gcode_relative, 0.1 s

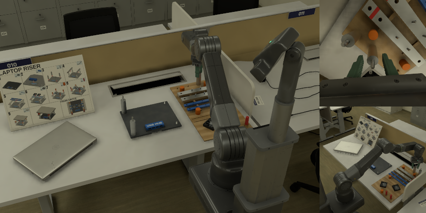R 771 -184 85, 0 0 -100, -74 67 0, 43. Base. Camera -843 581 1213, 75 -25 -61, -33 -94 -2

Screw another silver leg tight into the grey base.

G91 G1 X-0.7 Y-0.4 Z-7.2 A0.0 B0.0 C0.0 S17.2
